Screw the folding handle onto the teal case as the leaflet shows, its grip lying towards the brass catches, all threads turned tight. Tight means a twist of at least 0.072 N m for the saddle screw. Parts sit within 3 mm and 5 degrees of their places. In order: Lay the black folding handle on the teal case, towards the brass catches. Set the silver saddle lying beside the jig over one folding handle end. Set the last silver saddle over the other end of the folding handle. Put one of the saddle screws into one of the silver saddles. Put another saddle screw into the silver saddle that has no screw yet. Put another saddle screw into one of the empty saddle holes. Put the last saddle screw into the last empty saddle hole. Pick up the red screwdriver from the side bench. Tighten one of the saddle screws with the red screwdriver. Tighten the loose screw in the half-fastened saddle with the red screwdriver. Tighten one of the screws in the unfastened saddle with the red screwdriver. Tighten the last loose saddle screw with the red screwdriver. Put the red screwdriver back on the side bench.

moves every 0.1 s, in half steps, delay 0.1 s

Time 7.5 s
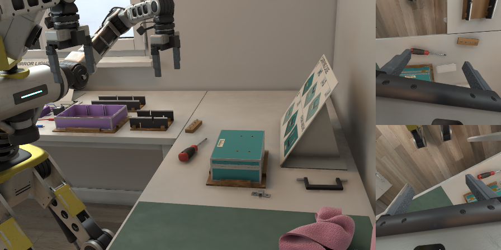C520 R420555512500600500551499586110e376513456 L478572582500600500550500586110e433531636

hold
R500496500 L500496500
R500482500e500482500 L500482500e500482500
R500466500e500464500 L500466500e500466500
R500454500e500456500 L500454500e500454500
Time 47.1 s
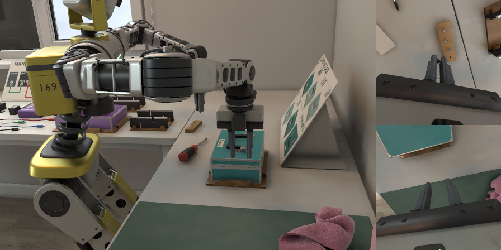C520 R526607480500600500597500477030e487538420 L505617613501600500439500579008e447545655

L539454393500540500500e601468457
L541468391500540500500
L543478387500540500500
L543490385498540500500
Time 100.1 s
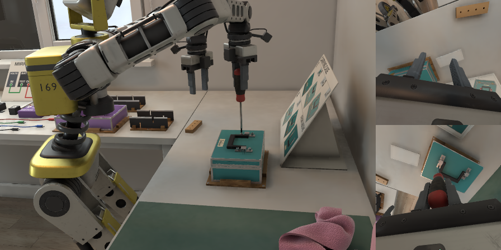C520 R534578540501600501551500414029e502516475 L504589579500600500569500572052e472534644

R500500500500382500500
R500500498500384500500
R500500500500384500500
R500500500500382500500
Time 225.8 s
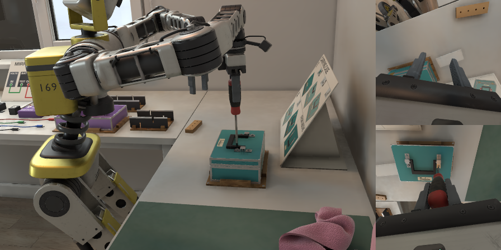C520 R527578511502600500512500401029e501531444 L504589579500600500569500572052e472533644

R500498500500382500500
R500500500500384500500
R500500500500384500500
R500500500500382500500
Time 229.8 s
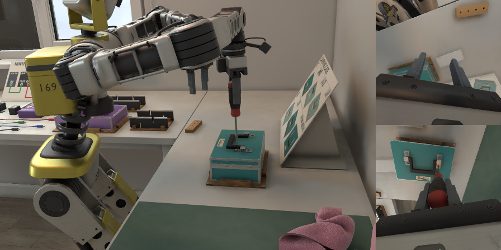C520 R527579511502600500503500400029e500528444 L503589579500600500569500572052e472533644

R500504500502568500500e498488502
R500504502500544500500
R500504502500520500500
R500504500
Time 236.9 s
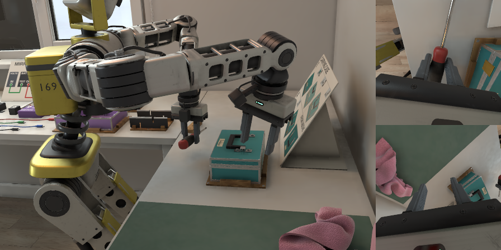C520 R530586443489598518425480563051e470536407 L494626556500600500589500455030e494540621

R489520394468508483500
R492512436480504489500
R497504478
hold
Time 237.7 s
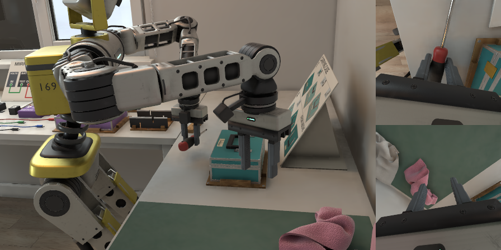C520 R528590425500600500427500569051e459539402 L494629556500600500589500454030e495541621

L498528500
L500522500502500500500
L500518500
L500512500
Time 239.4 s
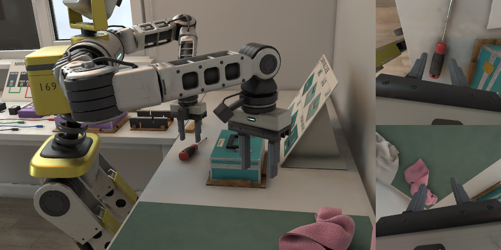C520 R528590425500600500427500569051e459539402 L493623558500600500589500454046e494540622

L467410553e436450566
L469424547e437462558
L479450533
L492478516
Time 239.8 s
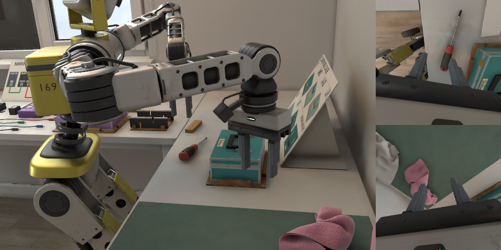C520 R528590425500600500427500569051e459539402 L487605568501600500589500454046e481529635

hold
hold
hold
hold
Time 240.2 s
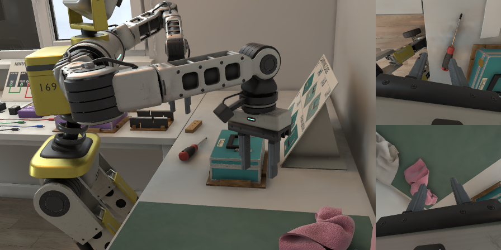C520 R528590425500600500427500569051e459539402 L486604569500600501589500454046e478528637

hold
hold
hold
hold
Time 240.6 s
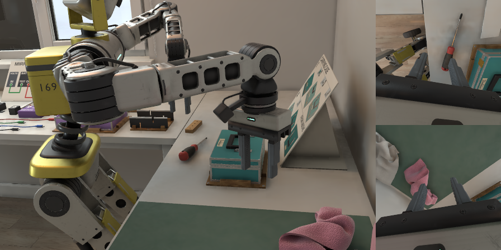C520 R528590425500600500427500569051e459539402 L486604569500600501589500454046e478528637

hold
hold
hold
hold
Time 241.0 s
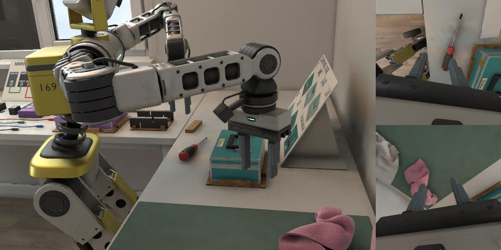C520 R528590425500600500427500569051e459539402 L486604569500600501589500454046e478528637

done
